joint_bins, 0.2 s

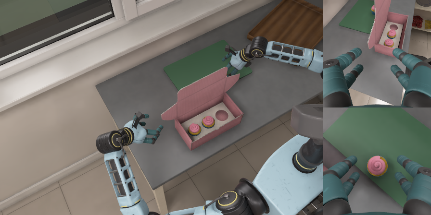R joints 74 56 -76 93 -100 58 -89, 606 -227 877, 45 31 -84, 57 -82 0, 72, tips 19 -44 131, 19 44 131, -19 44 131, -19 -44 131. L joints 43 59 -16 96 -68 91 -140, 493 256 1021, 16 -76 -63, -98 -21 0, 55, tips 19 36 131, 19 -36 131, -19 -36 131, -19 36 131. Torso joints 615. Base. Camera 4 474 2031, 45 -25 -86, -58 -82 -6

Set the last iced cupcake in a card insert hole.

125 123 126 122 126 124 127 165 128 128 128 128 128 128 128 128 128 128 128 128 128 128 128 128 128 128 128 126 128 128 128 128 128 128 128 128 128 128 128 128 128 128 128 128
